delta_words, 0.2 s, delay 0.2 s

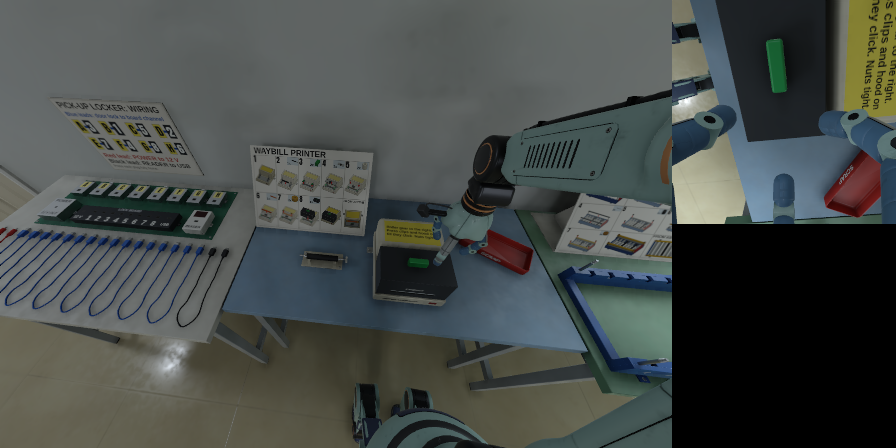R 272 463 299, 1 100 0, 67 -1 74, 67, tips 0 -48 147, 33 19 147, -33 19 147. Base. Camera 692, 0 78 63, 100 0 0

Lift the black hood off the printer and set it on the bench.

R left 34 cw 45 close 26t500517497i483491494m517490494 B500500500
